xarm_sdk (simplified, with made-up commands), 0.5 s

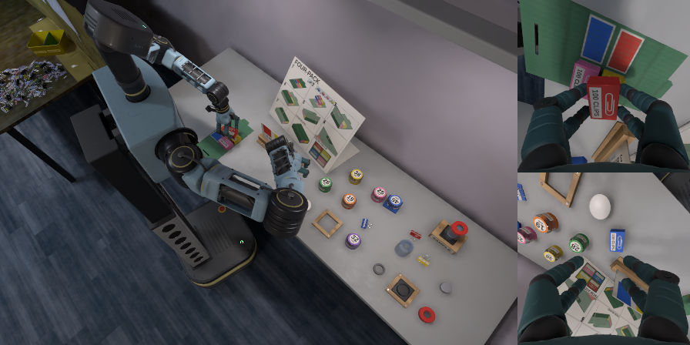R 412 -238 172, 32 0 -95, -71 66 -24, 53, tips 19 -35 131, 19 34 131, -19 34 131, -19 -34 131. L 318 143 62, 0 -13 -99, 84 53 -7, 35, tips 19 26 130, 19 -26 131, -19 -26 131, -19 26 131. Base. Camera 59 -713 1233, 19 45 -87, 85 -52 -8
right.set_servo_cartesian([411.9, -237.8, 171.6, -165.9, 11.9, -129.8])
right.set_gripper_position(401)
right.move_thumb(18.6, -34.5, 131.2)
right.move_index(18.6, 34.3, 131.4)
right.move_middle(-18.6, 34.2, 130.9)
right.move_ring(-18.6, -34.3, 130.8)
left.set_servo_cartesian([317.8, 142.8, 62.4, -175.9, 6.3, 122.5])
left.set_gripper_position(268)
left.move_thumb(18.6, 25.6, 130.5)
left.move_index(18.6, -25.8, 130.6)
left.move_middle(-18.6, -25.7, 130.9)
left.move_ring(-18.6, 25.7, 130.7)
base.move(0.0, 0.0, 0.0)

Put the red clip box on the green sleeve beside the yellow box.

right.set_servo_cartesian([411.8, -237.5, 171.8, -165.9, 11.9, -129.9])
right.set_gripper_position(404)
right.move_thumb(18.6, -34.7, 131.2)
right.move_index(18.6, 35.2, 131.4)
right.move_middle(-18.6, 34.5, 131.0)
right.move_ring(-18.6, -34.7, 130.8)
left.set_servo_cartesian([311.4, 205.5, 62.1, -175.8, 8.4, 101.7])
left.set_gripper_position(158)
left.move_thumb(18.6, 18.0, 128.3)
left.move_index(18.6, -13.2, 127.2)
left.move_middle(-18.6, -13.0, 127.5)
left.move_ring(-18.6, 13.4, 127.3)
base.move(0.0, -0.2, 0.0)
